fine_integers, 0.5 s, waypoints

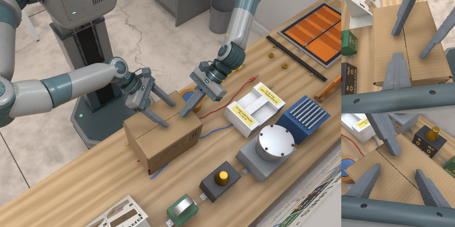R 598 10 205, 55 41 -72, 59 -80 0, 80. L 632 54 212, -2 -68 -73, -100 3 0, 0. Base. Camera 981 -294 1053, -39 32 -87, 61 79 2
59799,952,20512,-25831,-8514,-10325,7977,63232,5406,21207,17472,-18051,6923,0,0,0,0

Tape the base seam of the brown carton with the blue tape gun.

59792,890,19911,-26002,-8464,-10253,7960,60580,13289,21836,17154,-17363,7605,1624,13,-10,0
